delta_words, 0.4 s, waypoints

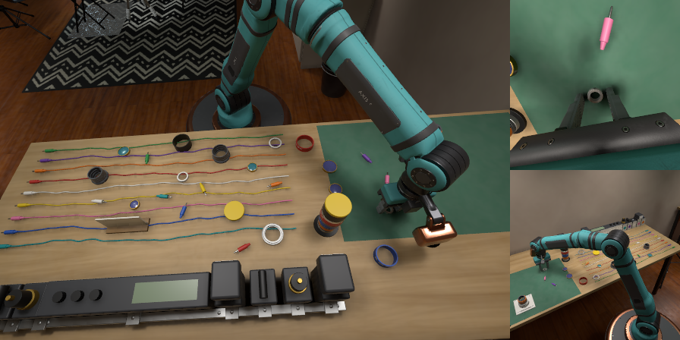R 347 657 265, 0 100 0, 99 0 13, 41. Base. Camera 1432, -4 85 52, 100 5 0

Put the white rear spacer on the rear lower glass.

R right 1 up 3 away 1 close 19 B500500500
